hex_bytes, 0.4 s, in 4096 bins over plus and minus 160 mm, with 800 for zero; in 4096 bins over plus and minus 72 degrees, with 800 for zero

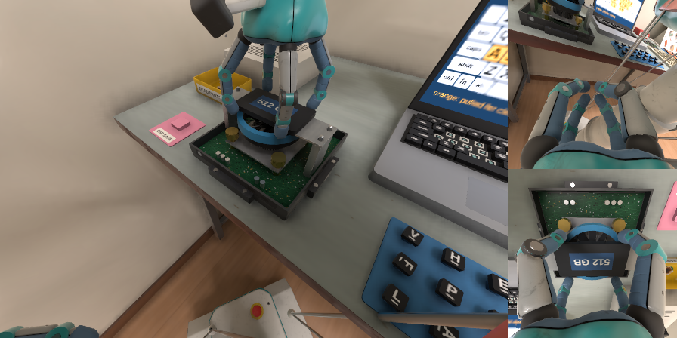R 26 132 224, -1 100 0, -10 0 100, 92, tips 0 -53 123, 53 0 124, 0 53 123, -53 0 123. L -126 196 -26, 81 26 52, 41 -89 -19, 13, tips 0 14 123, 13 0 124, 0 -13 124, -13 0 123. Base. Head -21 50. Camera 1069, 0 77 64, 100 0 0

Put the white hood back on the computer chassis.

7C39306CA800800800439800800800800800800800800800800800800800800800800800800E52800800800800800800800800800800800800800800800800800
